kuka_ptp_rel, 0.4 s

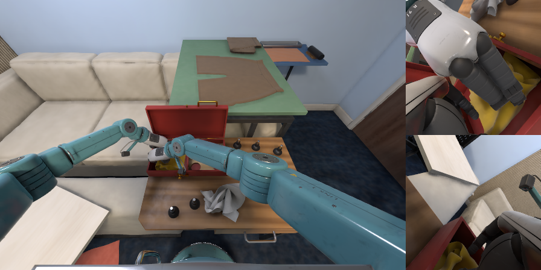R joints 61 -15 -84 37 83 -29 -58, 496 196 750, 26 13 -96, -1 99 13, 14, tips 15 26 125, 15 68 125, 6 43 74. L joints 59 35 -72 65 94 -45 -83, 567 196 750, 31 7 -95, -1 100 7, 15, tips 15 -26 124, 15 -68 125, 6 -44 74. Torso joints 300. Base. Head 0 50. Camera 148 0 1351, 64 0 -77, 0 -100 0

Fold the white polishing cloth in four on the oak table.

R: PTP_REL {A1 7.26, A2 17.35, A3 -5.70, A4 34.74, A5 -18.69, A6 -4.33, A7 33.34}
R: GRIP(14.5)
L: PTP_REL {A1 3.54, A2 8.73, A3 -1.06, A4 18.85, A5 -6.04, A6 -2.30, A7 15.55}
L: GRIP(14.5)
